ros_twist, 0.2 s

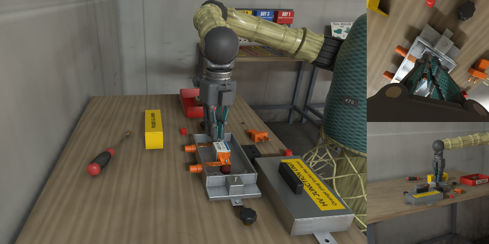R 754 -15 68, -1 1 -100, -100 1 1, 9. Base. Camera 1116 522 409, -40 -80 -44, -90 44 2

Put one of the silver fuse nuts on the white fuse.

twist: {linear: {x: 0.001, y: -0.001, z: -0.026}, angular: {x: 0.00, y: 0.00, z: 0.00}}
gripper: {position: 0.000}
cmd_vel: {linear: {x: 0.000, y: 0.000}, angular: {z: 0.00}}
